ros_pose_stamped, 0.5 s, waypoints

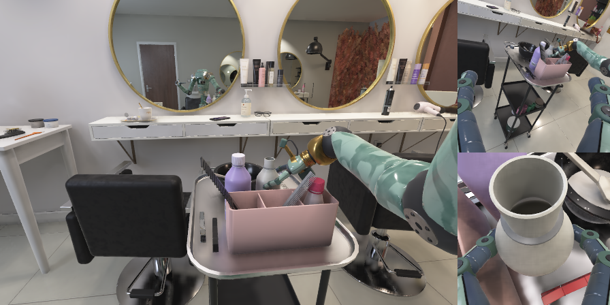R 302 -500 928, 73 27 -63, 34 -94 0, 49, tips 0 -30 96, 0 31 97. L 332 114 1131, 20 -98 -7, -94 -21 27, 83, tips 0 50 96, 0 -49 97. Camera 88 -74 1154, 59 -74 -31, -78 -62 0
right_pose: {position: {x: 0.3015, y: -0.5000, z: 0.9279}, orientation: {x: -0.888, y: -0.158, z: -0.426, w: 0.074}}
right_gripper: {position: 0.0493}
right_thumb: {thumb_x: 0.0000, thumb_y: -0.0295, thumb_z: 0.0960}
right_index: {index_x: 0.0000, index_y: 0.0307, index_z: 0.0967}
left_pose: {position: {x: 0.3318, y: 0.1142, z: 1.1314}, orientation: {x: 0.626, y: -0.380, z: 0.464, w: 0.499}}
left_gripper: {position: 0.0832}
left_thumb: {thumb_x: 0.0000, thumb_y: 0.0497, thumb_z: 0.0964}
left_index: {index_x: 0.0000, index_y: -0.0494, index_z: 0.0967}

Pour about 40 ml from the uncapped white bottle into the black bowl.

right_pose: {position: {x: 0.3027, y: -0.5011, z: 0.9412}, orientation: {x: -0.888, y: -0.159, z: -0.425, w: 0.072}}
right_gripper: {position: 0.0346}
right_thumb: {thumb_x: 0.0000, thumb_y: 0.0097, thumb_z: 0.0773}
right_index: {index_x: 0.0000, index_y: -0.0203, index_z: 0.0607}
left_pose: {position: {x: 0.3318, y: 0.1141, z: 1.1314}, orientation: {x: 0.625, y: -0.380, z: 0.464, w: 0.499}}
